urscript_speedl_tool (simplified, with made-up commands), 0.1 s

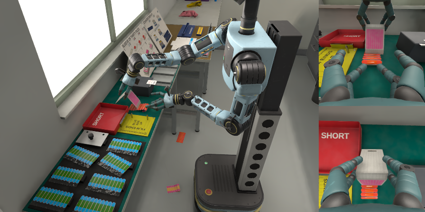R -227 776 1173, -41 91 9, 21 0 98, 43, tips 18 -27 131, 19 31 133, -19 39 132, -19 -39 132. L -71 821 1128, -95 24 21, 21 0 98, 107, tips 19 57 131, 19 -66 131, -19 -20 131, -19 20 131. Base. Camera 1675, -2 60 80, 100 3 0

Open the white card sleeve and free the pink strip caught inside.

right: speedl(in_tool([-0.040, -0.003, -0.081, -0.02, -0.22, -0.01]), a=5)
right: rq_move(163)
right: set_thumb([0.000, 0.000, 0.000])
right: set_index([0.000, 0.000, 0.000])
right: set_middle([0.000, 0.000, 0.000])
right: set_ring([0.000, 0.022, -0.002])
left: speedl(in_tool([0.000, 0.000, 0.000, 0.00, 0.00, 0.00]), a=5)
left: rq_move(10)
left: set_thumb([0.000, 0.000, 0.000])
left: set_index([0.000, 0.000, 0.000])
left: set_middle([0.000, 0.000, 0.000])
left: set_ring([0.000, 0.000, 0.000])
set_base([0.000, 0.000, 0.00])
